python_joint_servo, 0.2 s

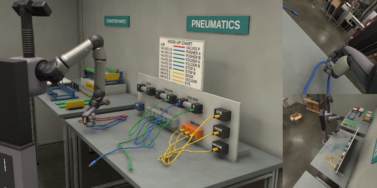R joints 139 32 -30 132 139 36 24, 149 -339 889, -6 -20 -98, -93 36 -2, 0, tips 14 31 92, 16 44 93, 6 38 52, -8 37 46. Torso joints 825. Base. Camera -1214 -1454 1488, 84 49 -23, 50 -87 1
arm.servo_j([2.420, 0.556, -0.522, 2.311, 2.431, 0.627, 0.422])
arm.gripper.move(0.000)
arm.move_thumb(0.014, 0.031, 0.092)
arm.move_index(0.016, 0.044, 0.093)
arm.move_middle(0.006, 0.038, 0.052)
arm.move_ring(-0.008, 0.037, 0.046)
torso.move(0.825)
base.move(0.000, 0.000, 0.000)

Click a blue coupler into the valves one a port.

arm.servo_j([2.352, 0.577, -0.502, 2.297, 2.412, 0.594, 0.444])
arm.move_thumb(0.016, 0.045, 0.084)
arm.move_index(0.019, 0.030, 0.083)
arm.move_middle(0.006, 0.038, 0.053)
arm.move_ring(-0.008, 0.037, 0.047)
